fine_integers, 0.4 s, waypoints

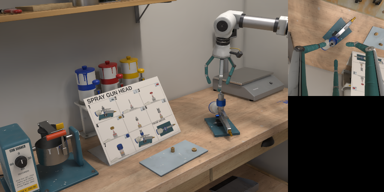R 642 -373 1115, 18 -10 -98, 38 92 -3, 80, tips 0 -46 200, 40 23 200, -40 23 200. Base. Camera -165 798 1569, 71 -62 -33, -68 -73 -8
64181,-37283,111492,5697,28879,-992,7961,0,-4603,19965,3988,2340,19983,-4032,2283,19969,0,0,0

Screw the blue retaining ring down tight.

63426,-33075,112484,332,26442,-2223,8014,0,-4650,20003,4026,2349,19985,-4058,2310,19972,-18,-3,-1
